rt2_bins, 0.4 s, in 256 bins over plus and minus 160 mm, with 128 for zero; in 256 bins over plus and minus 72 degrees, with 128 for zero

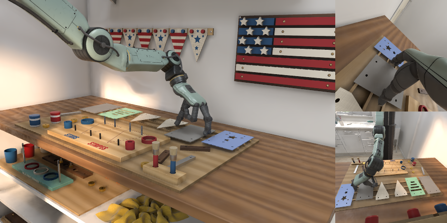R 747 109 47, -8 1 -100, 40 -92 -4, 115, tips 19 -13 147, 30 125 149, 8 126 150, -14 48 80. Base. Camera 159 -825 380, 45 86 -24, 89 -45 2

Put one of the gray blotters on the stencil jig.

0 129 128 124 128 128 128 0 128 128 128 128 128 128 128 128 128 128 128 128 128 128 128
